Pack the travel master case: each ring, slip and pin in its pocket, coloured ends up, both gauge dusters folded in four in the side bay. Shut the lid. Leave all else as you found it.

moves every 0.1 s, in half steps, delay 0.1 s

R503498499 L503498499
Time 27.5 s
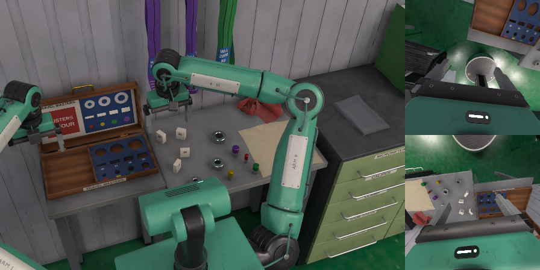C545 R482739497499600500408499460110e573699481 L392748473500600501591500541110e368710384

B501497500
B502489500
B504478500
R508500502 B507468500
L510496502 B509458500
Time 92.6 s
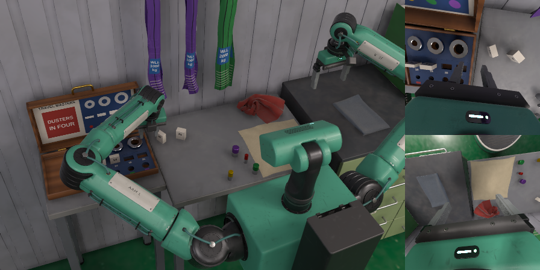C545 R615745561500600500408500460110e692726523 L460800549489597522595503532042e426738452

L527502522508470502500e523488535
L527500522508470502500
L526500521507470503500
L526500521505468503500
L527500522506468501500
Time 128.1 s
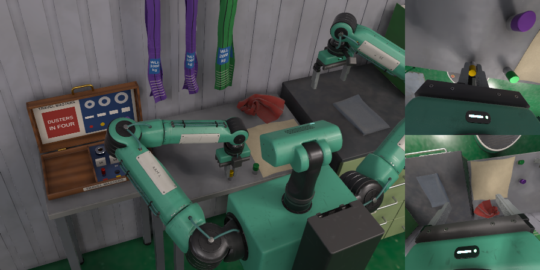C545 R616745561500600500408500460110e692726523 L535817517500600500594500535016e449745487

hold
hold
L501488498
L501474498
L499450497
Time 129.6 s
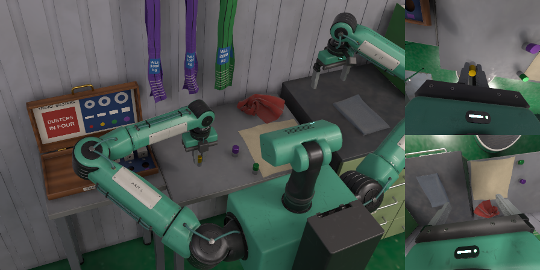C545 R616745561500600500408500460110e692726523 L504800517501600500594499534016e429742462

L405498500
L405498500
L405498500e473516444
L405498500e480512449
L408498499e482512452
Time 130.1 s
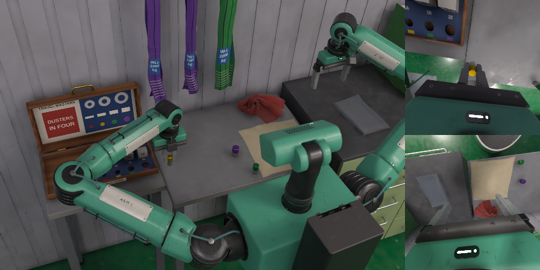C545 R615745561500600500408500460110e692726523 L478800518501600500594499535016e420749445

L408498499
L407498501
L407498501
L407498501
L407500501
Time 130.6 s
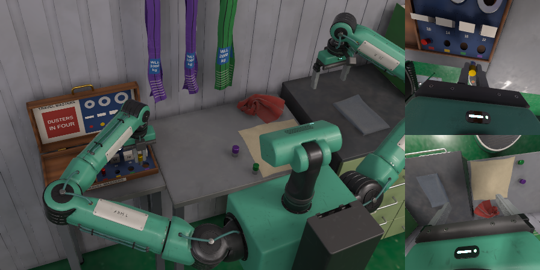C545 R615745561500600500408500460110e692726523 L452800518501600500594499535016e415753433

L412508499e494512480
L439532498e495514487
L468554498e496516494
L487550499
L496532498500500500500
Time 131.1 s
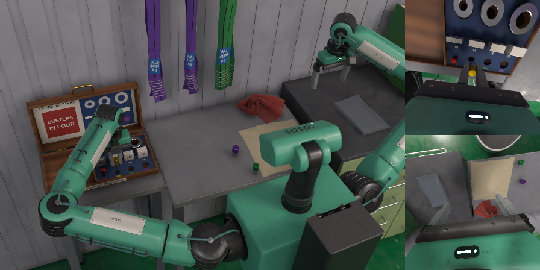C545 R615745561500600500408500460110e692726523 L433807518500600500594500534016e414757427

L503512499
hold
hold
L501498498
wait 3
L503498499
hold
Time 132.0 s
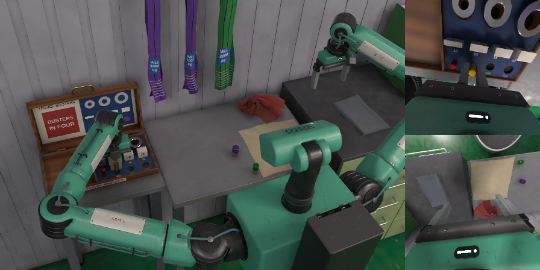C545 R615745561500600500408500460110e692726523 L433811518500600500594500534016e413758427

hold
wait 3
L501500498
hold
L502502496
L501502498
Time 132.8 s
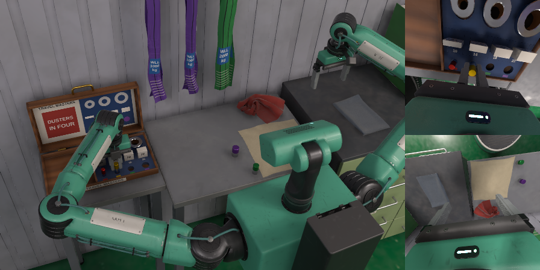C545 R615745561500600500408500460110e692726523 L433812518500600500594500534016e413759427

L501504498
L501506498
L501508498
L501506498
L501506498
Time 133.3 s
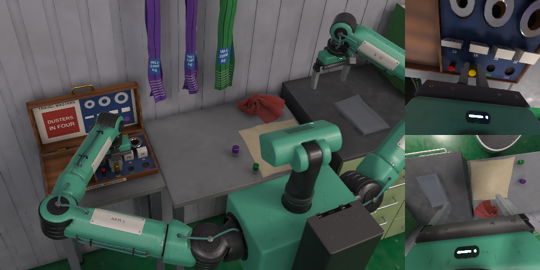C545 R615745561500600500408500460110e692726523 L433814518500600500594500534016e413759427

L501506498
L501508498
L501510498
L501514498
L500500500500500500500
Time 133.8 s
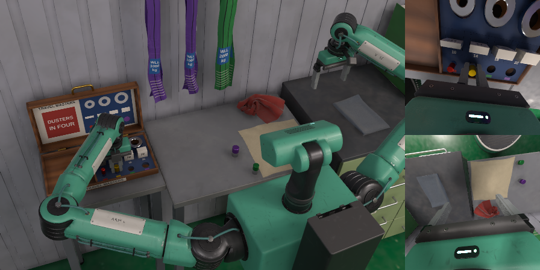C545 R616745561500600501408500460110e692726523 L433815518500600500594500535016e413760427

hold
L501500498
hold
hold
hold
L501500498500500500510
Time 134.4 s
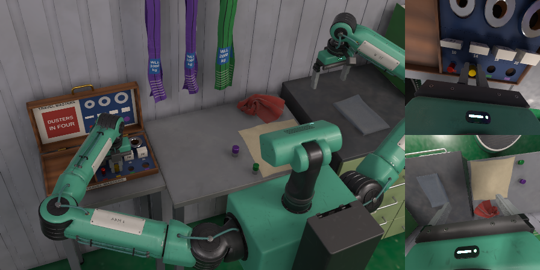C545 R615745561500600500408500460110e692726523 L433815518500600500594500535016e413760427

L501500498500500500508
hold
hold
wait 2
L501488498
L501474498
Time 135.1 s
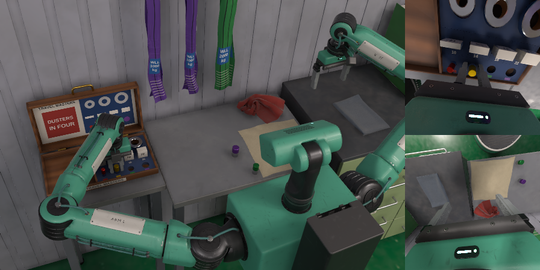C545 R615745561500600500408500460110e692726523 L433815518500600500594500535024e413760427

L505452498
L515438500500500500503
L541448501
L570470501e508478526
L585488502
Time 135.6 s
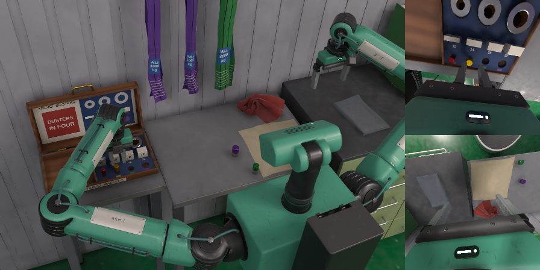C545 R615745561500600500408500460110e692726523 L437804518500600500594500535027e414757429

L589496504500500500503
L589498504
L590498502
L590500502e516484547
L590500502501500498504e520482551
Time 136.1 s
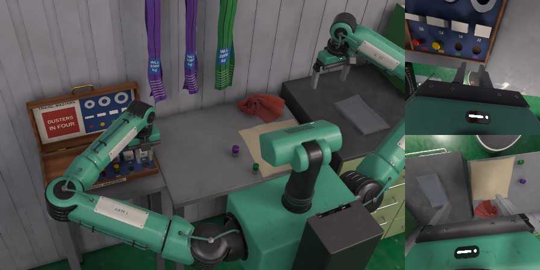C545 R615745561500600500408500460110e692726523 L461802520500600500594500535030e416753438

L589498504e523484555
L589498504e526486558
L589498504e528486559
L590498502500500500504e531484561
L588498501e537484563
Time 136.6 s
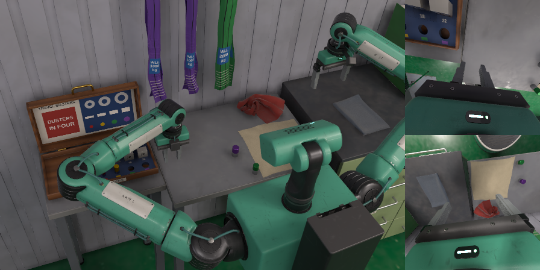C545 R615745561500600500408500460110e692726523 L485803521500600500594500535034e422748452

L588498501e538486562
L590500502e541490563
L589500504501500498504e546488563
L587498503e551486561
L587498503e554486560
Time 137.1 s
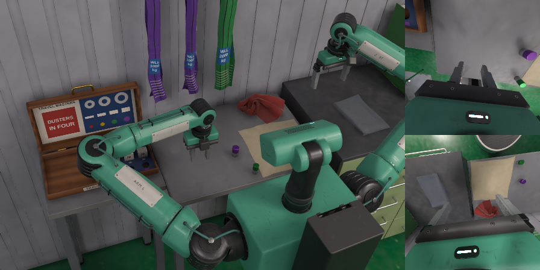C545 R616745561500600500408500460110e692726523 L509803523500600500594500535042e433744469

L588498501e558490560
L588498501500500500504e561492559
L587500503e564490556
L587500503e566492553
L588498501e568492549
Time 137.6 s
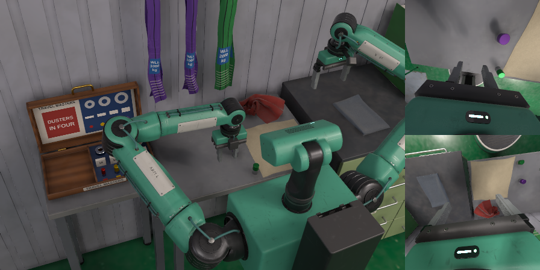C545 R616745561500600500408500460110e692726523 L533803524499600500594501535046e449740485

L587500503501502498503e571494546
L581514502
L570532501
L542550500
L515562496
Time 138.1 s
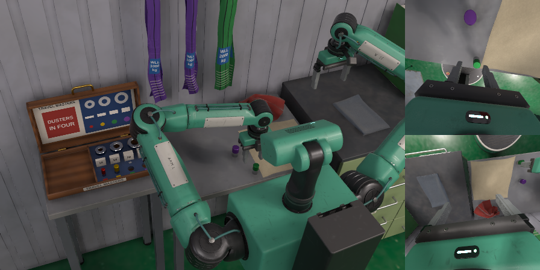C545 R616745561500600500408500460110e692726523 L556806525500600500594500534049e468740498

L502552496
L499530497
L499512497
hold
hold
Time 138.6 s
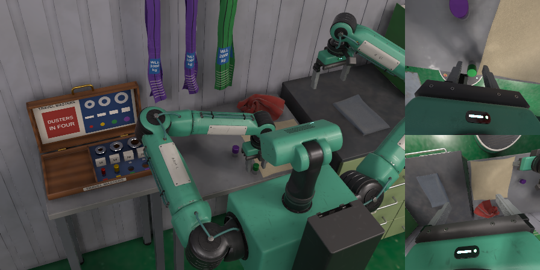C545 R616745561500600500408500460110e692726523 L558817525500600500594500534049e470745501

L498498499500500500460
L499498497500500500460
L499498497500500500460
L499498497500500500476
hold
